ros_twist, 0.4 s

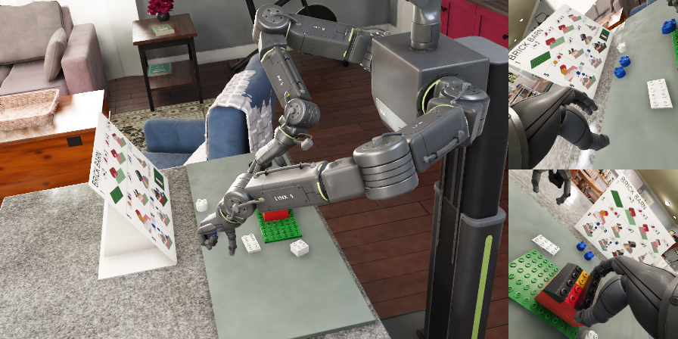R 442 -55 106, 0 -3 -100, 100 -6 0, 62, tips 12 2 104, 20 76 105, 6 77 105, -9 36 47, -18 35 43. L 610 162 91, 0 0 -100, -70 72 0, 44, tips 13 -11 105, 20 -67 105, 5 -68 105, -8 -34 55, -18 -33 50. Base. Camera 670 1156 853, -13 -86 -50, -97 21 -9

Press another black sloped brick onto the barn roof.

right_twist: {linear: {x: -0.004, y: -0.051, z: 0.072}, angular: {x: 0.05, y: 0.00, z: 0.13}}
right_gripper: {position: 0.075}
right_thumb: {thumb_x: 0.000, thumb_y: -0.023, thumb_z: 0.000}
right_index: {index_x: 0.000, index_y: 0.019, index_z: 0.000}
right_middle: {middle_x: 0.000, middle_y: 0.019, middle_z: 0.000}
right_ring: {ring_x: 0.000, ring_y: -0.003, ring_z: 0.004}
right_little: {little_x: -0.001, little_y: 0.001, little_z: 0.005}
left_twist: {linear: {x: -0.001, y: 0.000, z: 0.001}, angular: {x: 0.00, y: 0.00, z: 0.00}}
left_gripper: {position: 0.045}
left_thumb: {thumb_x: 0.000, thumb_y: 0.000, thumb_z: 0.000}
left_index: {index_x: 0.000, index_y: 0.000, index_z: 0.000}
left_middle: {middle_x: 0.000, middle_y: 0.000, middle_z: 0.000}
left_ring: {ring_x: 0.000, ring_y: 0.000, ring_z: 0.000}
left_little: {little_x: 0.000, little_y: 0.000, little_z: 0.000}
cmd_vel: {linear: {x: 0.000, y: 0.000}, angular: {z: 0.000}}
